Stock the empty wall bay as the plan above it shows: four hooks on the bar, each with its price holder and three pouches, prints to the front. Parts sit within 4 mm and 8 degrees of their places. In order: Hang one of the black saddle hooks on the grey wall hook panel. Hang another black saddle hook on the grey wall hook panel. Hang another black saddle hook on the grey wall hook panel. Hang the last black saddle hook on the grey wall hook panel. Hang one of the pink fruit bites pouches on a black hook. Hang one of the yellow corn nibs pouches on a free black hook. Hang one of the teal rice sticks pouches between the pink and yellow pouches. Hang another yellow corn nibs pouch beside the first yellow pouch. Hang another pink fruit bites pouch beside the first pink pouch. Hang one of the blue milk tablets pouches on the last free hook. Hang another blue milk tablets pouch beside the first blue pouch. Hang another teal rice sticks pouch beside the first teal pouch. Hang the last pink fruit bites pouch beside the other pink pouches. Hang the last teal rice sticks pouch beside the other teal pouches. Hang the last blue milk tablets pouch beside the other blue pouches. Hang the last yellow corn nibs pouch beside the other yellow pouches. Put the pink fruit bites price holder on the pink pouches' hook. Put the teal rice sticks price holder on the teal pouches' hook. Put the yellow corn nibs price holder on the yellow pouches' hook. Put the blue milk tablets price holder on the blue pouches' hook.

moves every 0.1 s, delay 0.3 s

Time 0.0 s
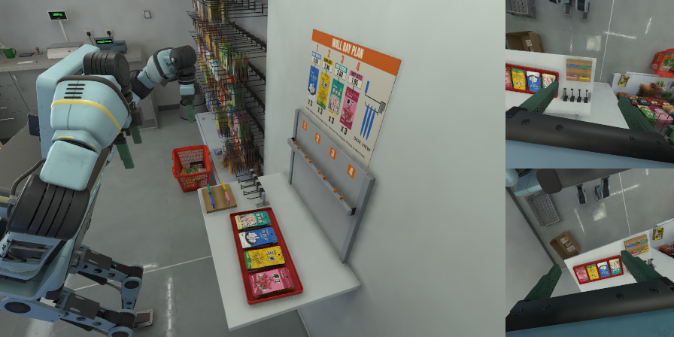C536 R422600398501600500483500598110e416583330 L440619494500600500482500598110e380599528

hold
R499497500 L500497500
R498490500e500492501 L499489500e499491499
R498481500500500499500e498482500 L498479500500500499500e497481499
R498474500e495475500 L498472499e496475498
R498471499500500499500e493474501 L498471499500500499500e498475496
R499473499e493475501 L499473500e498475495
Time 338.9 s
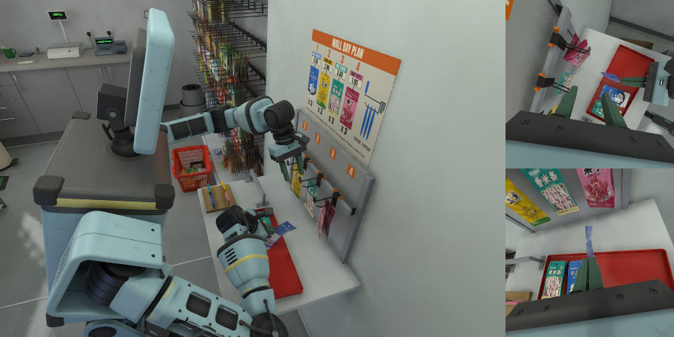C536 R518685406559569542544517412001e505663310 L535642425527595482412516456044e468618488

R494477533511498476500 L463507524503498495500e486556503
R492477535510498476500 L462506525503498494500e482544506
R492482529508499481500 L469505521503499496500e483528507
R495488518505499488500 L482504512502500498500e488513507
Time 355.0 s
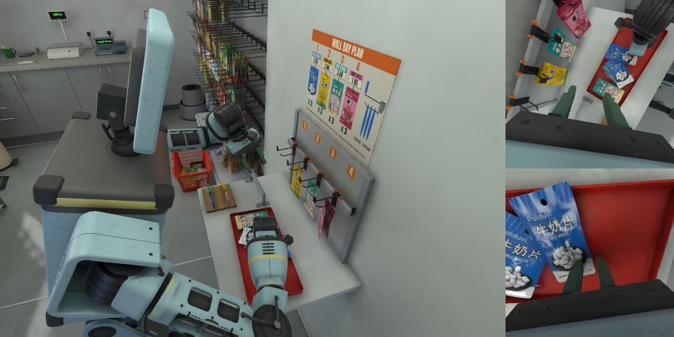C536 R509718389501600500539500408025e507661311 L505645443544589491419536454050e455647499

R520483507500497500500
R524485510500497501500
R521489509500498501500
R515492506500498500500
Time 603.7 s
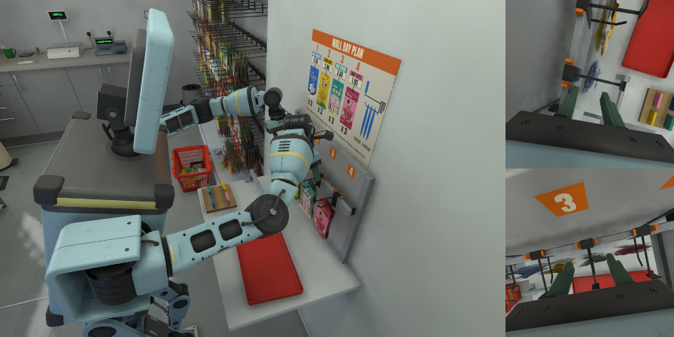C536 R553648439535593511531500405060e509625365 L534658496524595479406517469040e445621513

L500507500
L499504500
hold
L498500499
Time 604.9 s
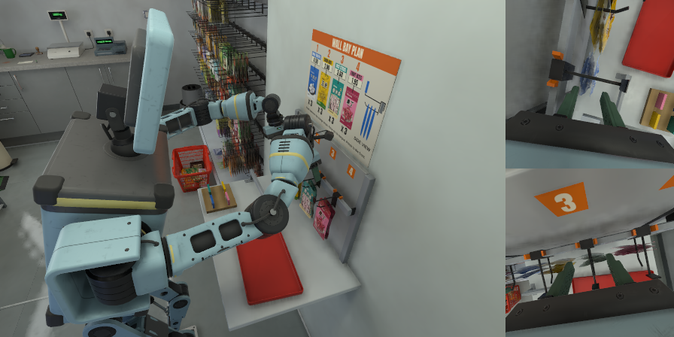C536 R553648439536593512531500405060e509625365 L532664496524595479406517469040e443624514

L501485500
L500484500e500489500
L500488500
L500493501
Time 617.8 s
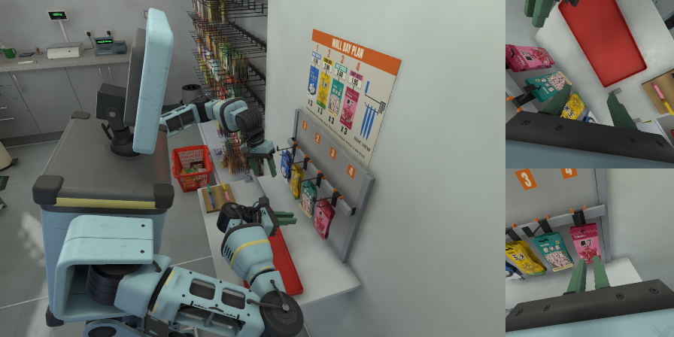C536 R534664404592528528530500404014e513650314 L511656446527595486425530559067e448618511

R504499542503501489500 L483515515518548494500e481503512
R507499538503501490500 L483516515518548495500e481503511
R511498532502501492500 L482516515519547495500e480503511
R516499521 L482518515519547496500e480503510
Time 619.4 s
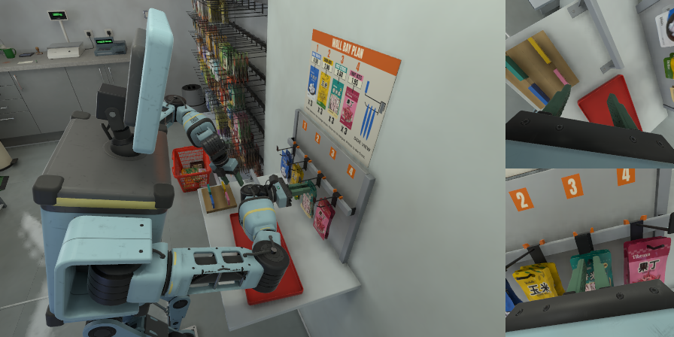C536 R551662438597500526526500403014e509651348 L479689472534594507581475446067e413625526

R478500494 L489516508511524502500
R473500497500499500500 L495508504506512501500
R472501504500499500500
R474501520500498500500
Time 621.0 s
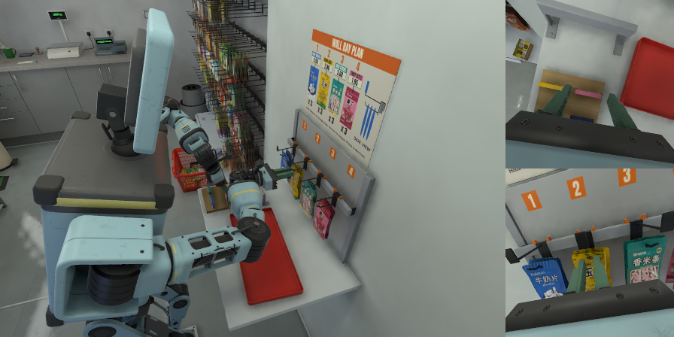C536 R538662462595500532532500405014e499651369 L471700477536593512531500405067e404627528

R505500502
R504500501
R503500500
R500500499
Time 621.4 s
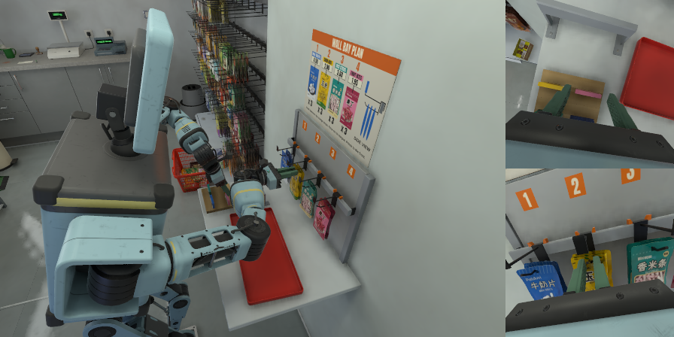C536 R542662464595500533533500405014e499650370 L471700477536593512531500405067e404627528

R496500498500500500497
R487500496500500500493
R478500494500500500503
R470501491
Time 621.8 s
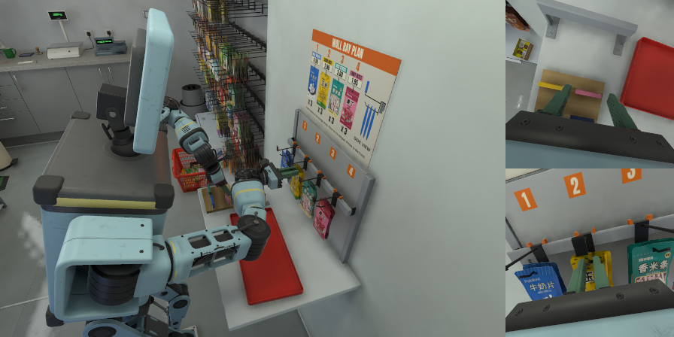C536 R543662464595500533533501405014e499650370 L471700477536593512531500405067e404627527

R468501486499500501500
R471502476498501504500
R477503464497501507500
R484505453497501511500e516504465
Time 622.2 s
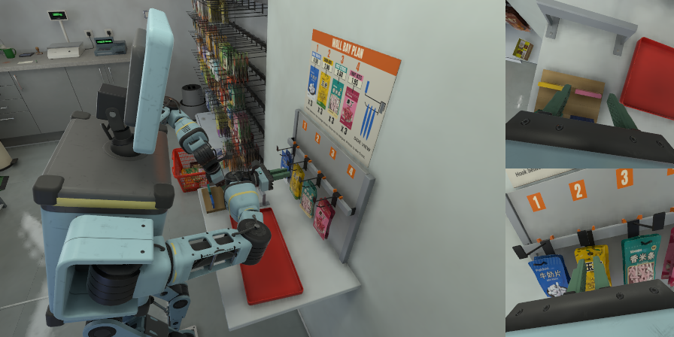C536 R532662460594501533533501406014e499652368 L471700477536593512531500405067e404627528

R489506446496501513500
R494507443496500513500
R497509442496501513500
R499509442496501512500
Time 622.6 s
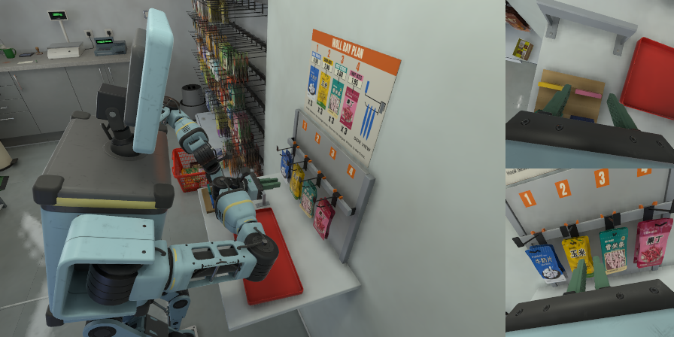C536 R523663444594514532532500405014e504655358 L471700477536593512531500405067e404627528

R501509443496501511500
R504510442496501511500
R506511442497501511500
R508511442497501511500
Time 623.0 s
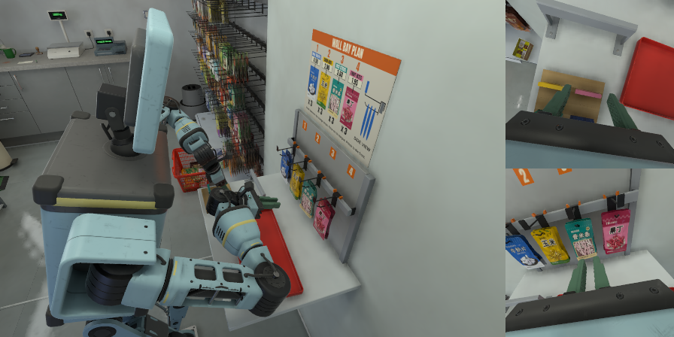C536 R522667419589533531533500405014e509657337 L471700477536593512531500405067e404627527

R509511443496501510500
R509511444496501509500
R510512444497501509500
R512512445498500509500
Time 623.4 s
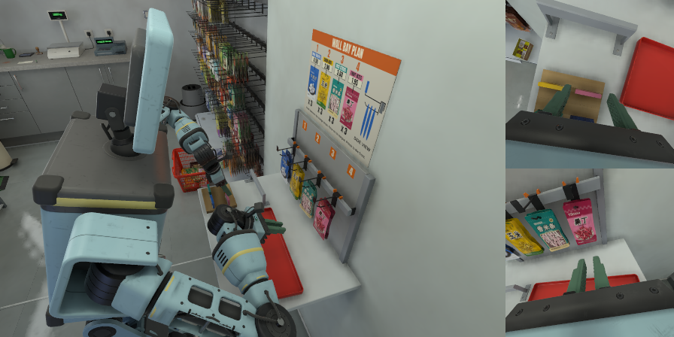C536 R525672394583548528532501405014e509657311 L471700477536593512531500405067e404627528

R512511449498500508500
R507506469498500505500
R502502490
hold
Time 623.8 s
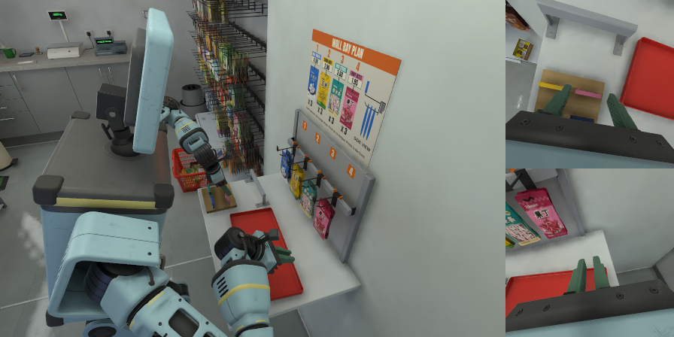C536 R530677371576559525531501405014e502650283 L471700477536593512531500405067e404627527

hold
R503502490500501502500
R505504481499501503500
R503503485
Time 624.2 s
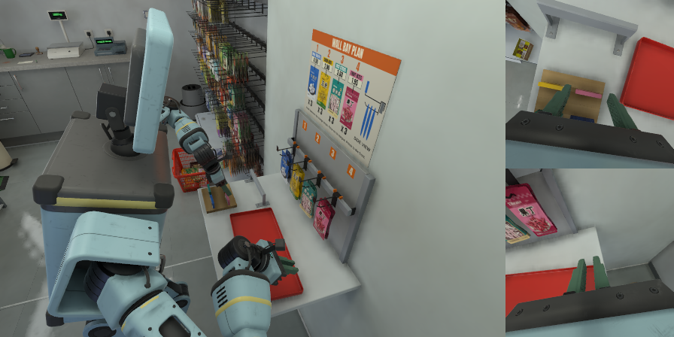C536 R531678366574562525531500405014e497646275 L471701477536593512531500405067e404627527

R501501495
hold
hold
L499506500
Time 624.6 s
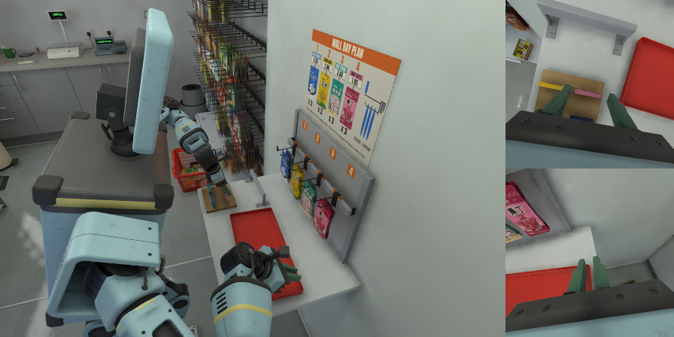C536 R533679360573564523531500405014e494643270 L471700477536593512531500405067e404627527

L499513499
L500521499
L500525500
L500523501500501500500
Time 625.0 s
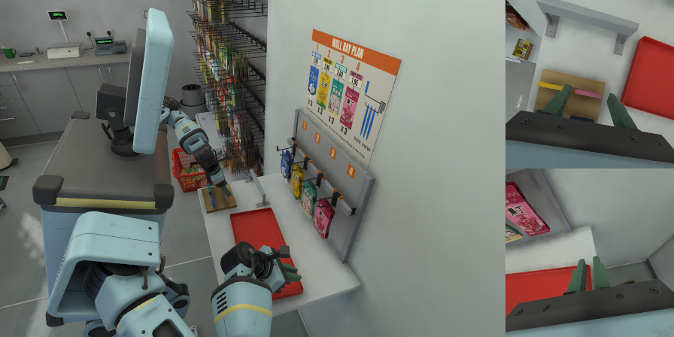C536 R533679360573564523531500405014e494643270 L471702477536593512531500405067e404627527

L500518500
L501513500
L501508500500500500460
L500504500500500500460
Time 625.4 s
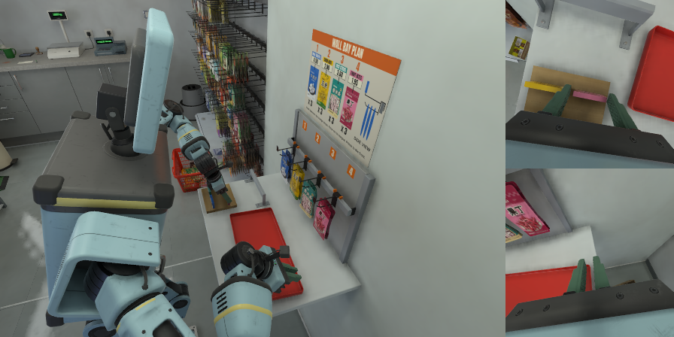C536 R533679360573564523531500405014e494643270 L471711477536593512531500405067e407631527

L500501500500500500460
L500500500500500500490
L500499500500500500490
L500497500500500500490
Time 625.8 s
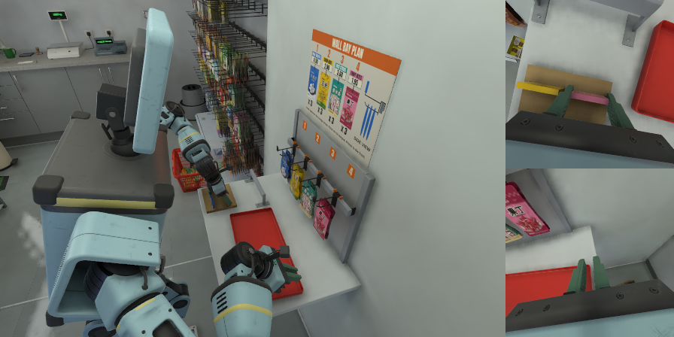C536 R533679360573564523531500405014e494643270 L471715477536593512530500405059e408633526

L500492500
L501482500
L501471498e498486502
L504460493
L507452487
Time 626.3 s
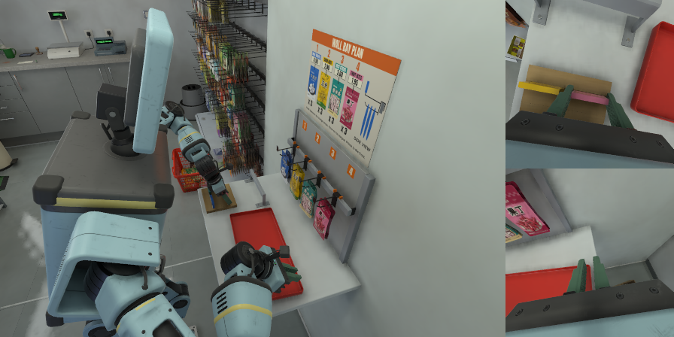C536 R533679360573564523531500405014e494643270 L471714477536593512530500405059e407632527

L513451479
L518454473
L520457468
L522460465e551478483
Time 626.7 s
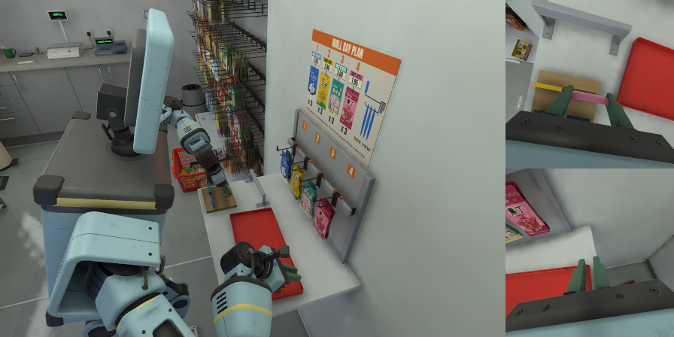C536 R533679360573564523531500405014e494643270 L472700475536593512531500405059e408626527

L524463463
L526465461
L528468461
L530470461
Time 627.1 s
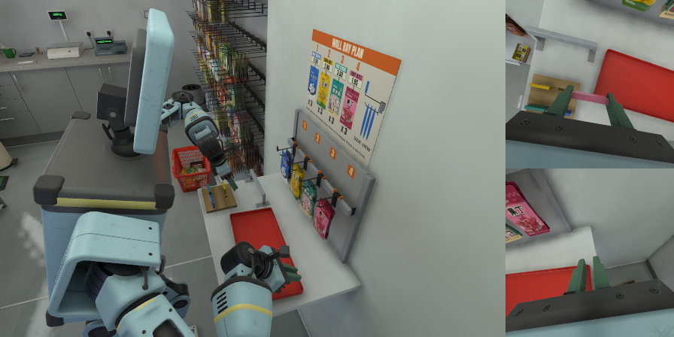C536 R533679360573564523531500405014e494643270 L481678461536593512530500405059e426618523

L532472460
L533473460e537480462
L535475461
L537476462
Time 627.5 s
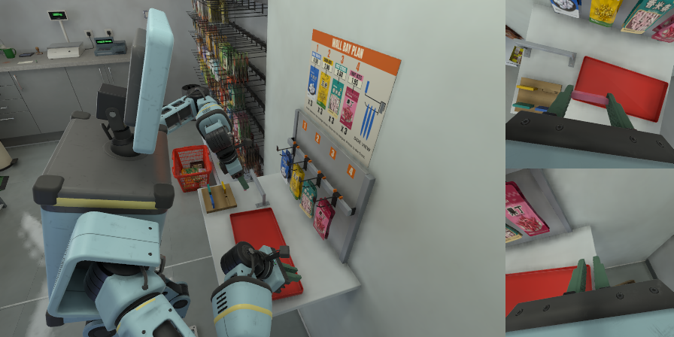C536 R533679360573564523531500405014e494643270 L493664445536593512530500405059e447610511

L539479464
L542481465
L544483467
L547485471
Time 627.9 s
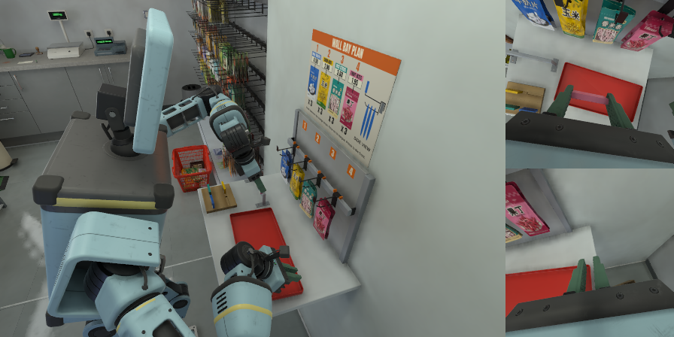C536 R533679360573564523531500405014e494643270 L509653428535593512530500405059e463602494

L550488476e515495458
L550492481
L541495488
L529498494
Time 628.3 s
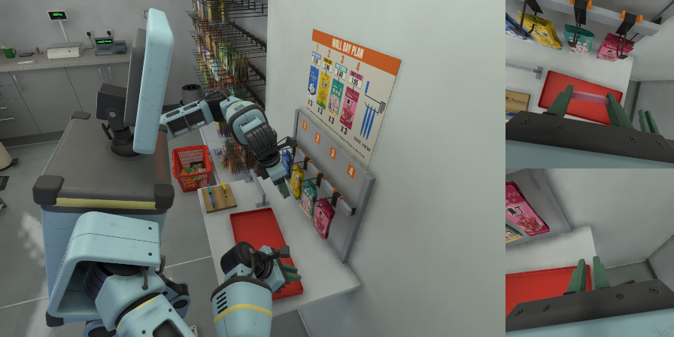C536 R533679360573564523531500405014e494643270 L525646415535593512530501405059e472600475

L515499499
L505500501
hold
hold
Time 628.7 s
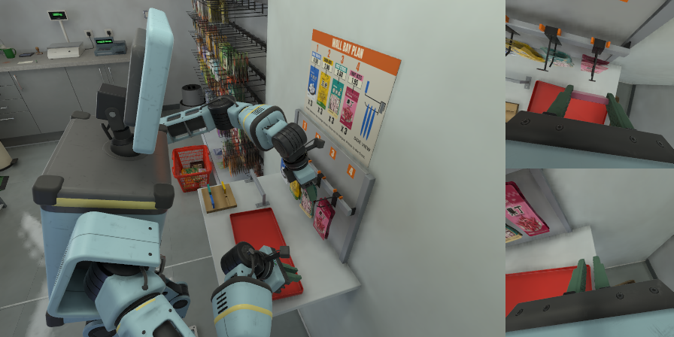C536 R533679360573564523531500405014e494643270 L545643407535593511530500405059e477600460

L504501501501500499500
L508502502
L511503503501500499500
L511505504501500498500
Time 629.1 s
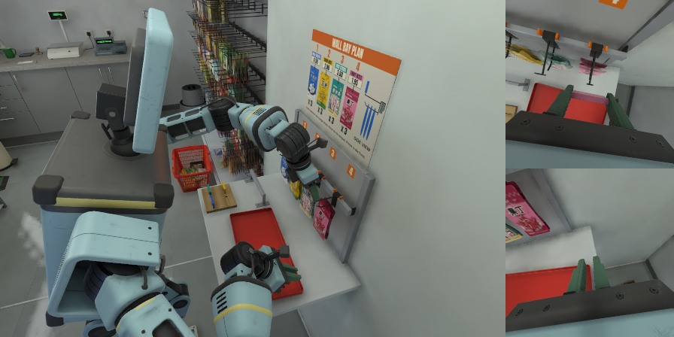C536 R533679360573564523531500405014e494643270 L546643408536593511530500405059e477600460

L508507503
L504509502
L501509501
L500509500
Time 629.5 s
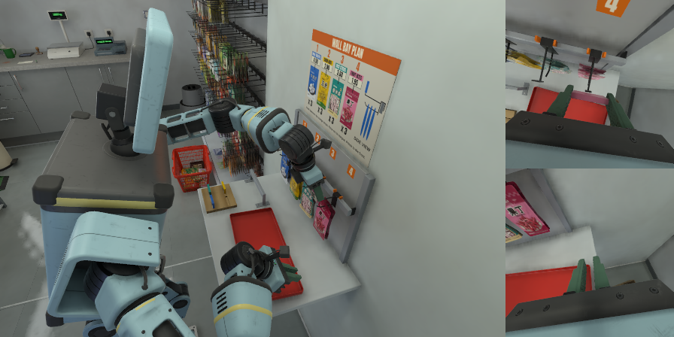C536 R533679360573564523531500405014e494643270 L550644409537592513530501405059e478601458

L500507500
L500505500
hold
hold
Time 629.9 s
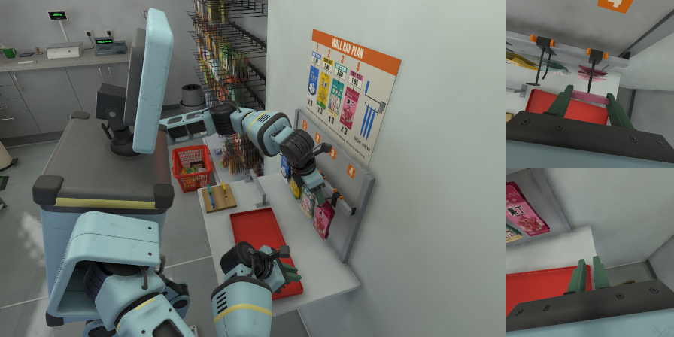C536 R533679360573564523531500405014e494643270 L551648409538592513530501405059e478603458

L500501500500500500513
hold
hold
hold
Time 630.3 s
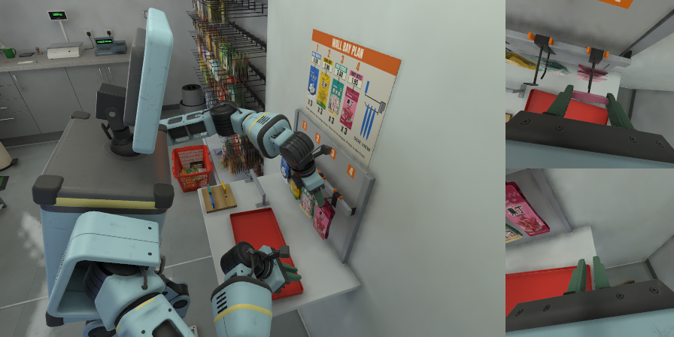C536 R533679360573564523531500405014e494643270 L551649409538592513530501405059e478604458

L499498500
L495495499
L490490497
L480486494e497487505
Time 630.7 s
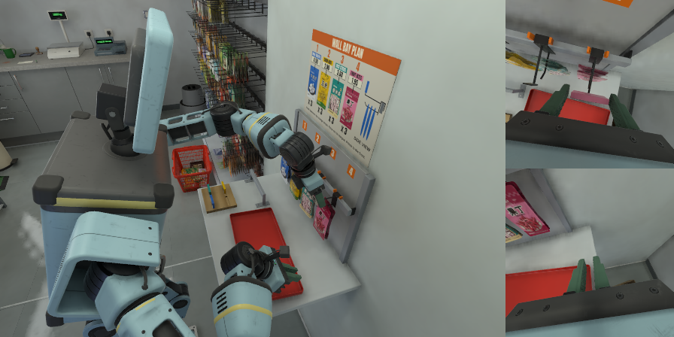C536 R533679360573564523531500405014e494643270 L551650409538592513530501405072e478604458

L471485493e495485510
L464491502500500501500
L462500514500500503496
L463507530499499504500
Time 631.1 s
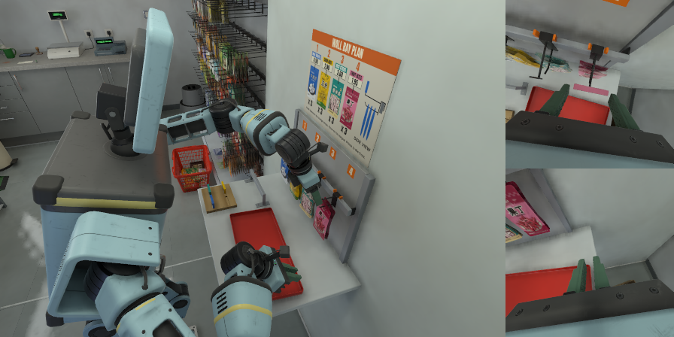C536 R533679360573564523531500405014e494643270 L547646408538592513530501405072e477601460

L464512541498499505500
L464515546498500506500e478506551
L464516545498500506500
L463518543498500505500
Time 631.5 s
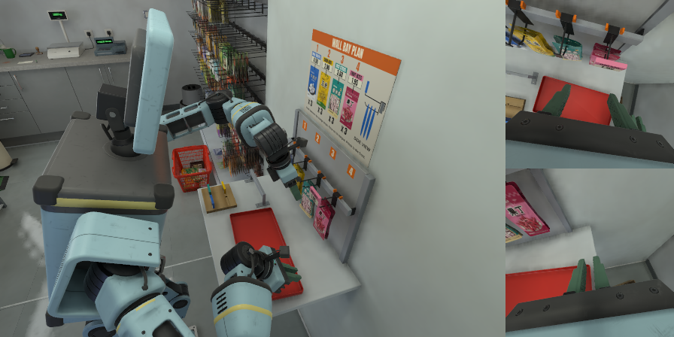C536 R533679360573564524531500405014e494643270 L531644413536592513530501405068e473599473

L463521542499500505500
L463522542499500505500
L462524541498500505500
L462525539498499505500
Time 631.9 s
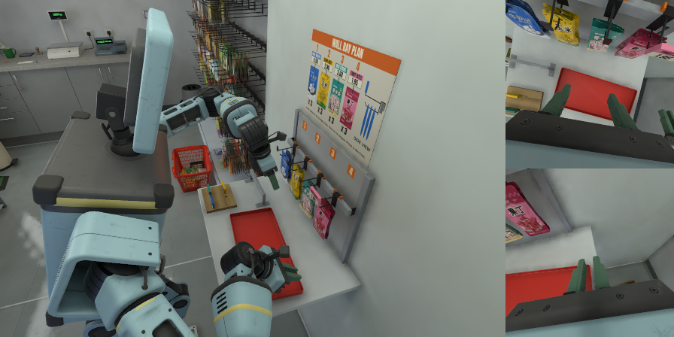C536 R533679360573564524531500405014e494643270 L515651432529595510530500405068e462603494

L462526537499499505500e459513533
L462527536499500505500
L461528535499500504500
L461530534499500504500
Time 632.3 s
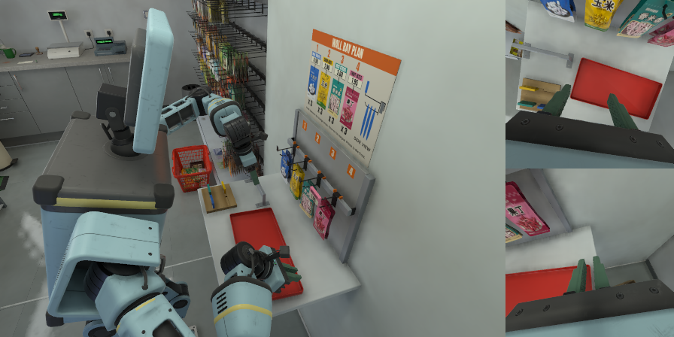C536 R533679360573564524531500405014e494643270 L499661449523597508531500405068e447610511

L461530534499500504500
L461531532499500504500
L461532531499500504500
L461533530499500504500
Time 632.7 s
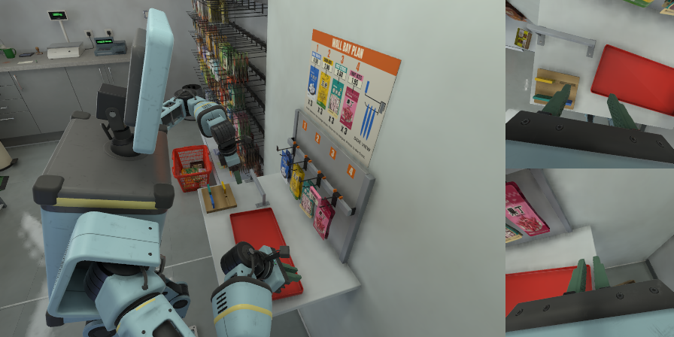C536 R533679360573564524531500405014e494643270 L482673464518598506531500405068e426617523

L462533530499500504500
L462533529499500503500
L464532527499500503500
L471526521
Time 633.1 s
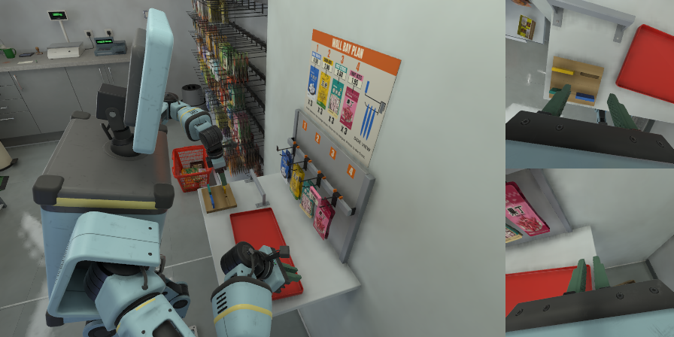C536 R533679360573564524531500405014e494643270 L465687478512599504531500405068e403622528

L480518514500499502500
L490508507
L497503502
L500500500
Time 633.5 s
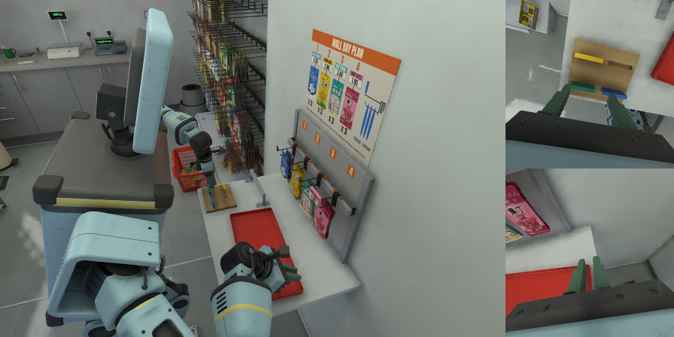C536 R533679360573564524531500405014e494643270 L449700488508600503531500405068e383624527

hold
hold
hold
L501506500
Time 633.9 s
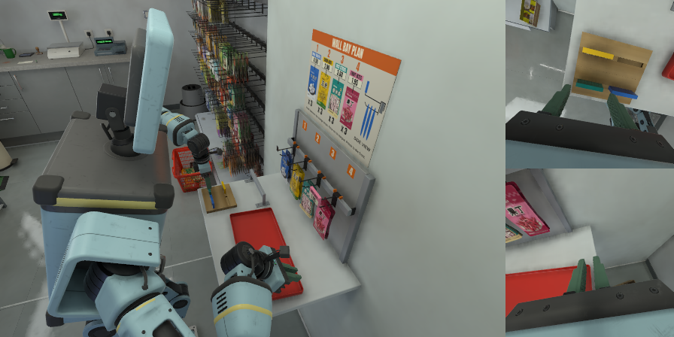C536 R533679360573564523531500405014e494643270 L447702490507600503531501405068e380623526

L501513500
L501519500499501500500
L501522500
L500521501500500500500
L500517501
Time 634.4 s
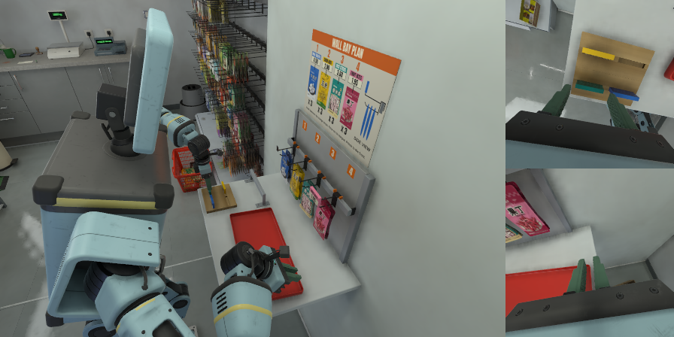C536 R533679360573564523531500405014e494643270 L447705490507600503531501405068e381624526

L500511500
L500507500500500500460
L500503500500500500460
L500501500500500500460
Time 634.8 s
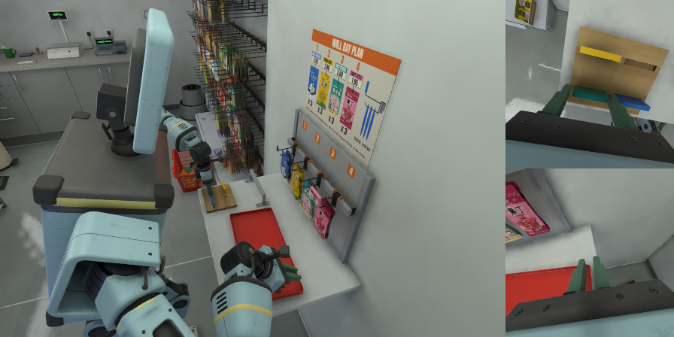C536 R533679360573564523531500405014e494643270 L447712490507600502531500405068e385626527

L500501500500500500490
L500500500500500500490
L500497500500500500490
L500491500
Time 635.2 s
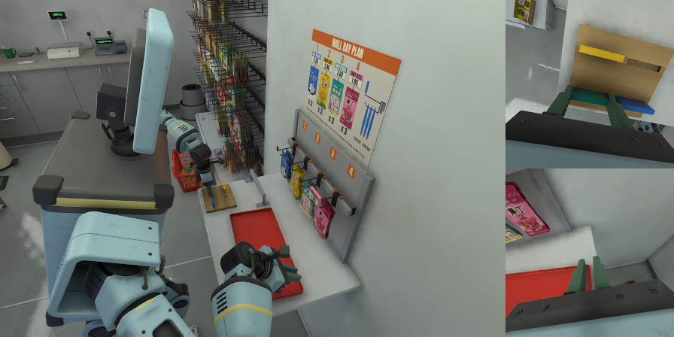C536 R533679360573564523531500405014e494643270 L447715490506600502531500405059e385627527

L501480499
L502469497
L505457492
L509450486
L514449479
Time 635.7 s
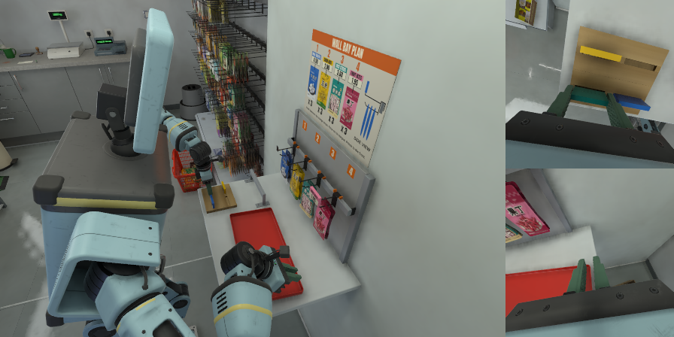C536 R533679360573564523531500405014e494643270 L447711490507600502531500405059e384626527

L519451473e535491504
L523454468
L526457465
L529462463
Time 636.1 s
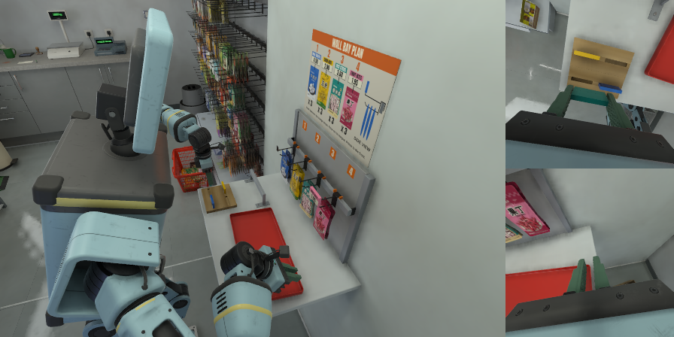C536 R533679360573564523531500405014e494643270 L451691485507600502531500405059e385623527

L533464462e564481490
Re501496499 L535467462e562478484
L537469463e559479478
L539471464e554479474
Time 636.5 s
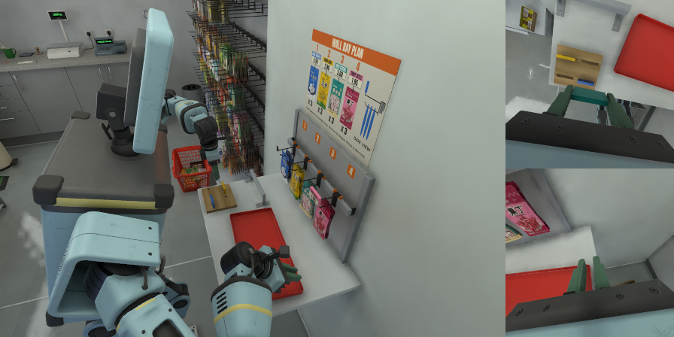C536 R533679360573564523531500405014e494643270 L462672470507600503531500405059e408617527

L541475465
L545476467
L547479469
L550480472
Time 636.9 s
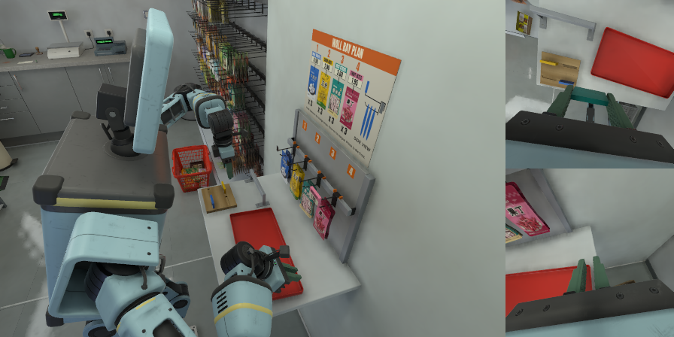C536 R533679360573564523531500405014e495642270 L476660456506600503531501405059e434608518

L552482475
L554486479e530492464
L557489483e527491462
L559492489
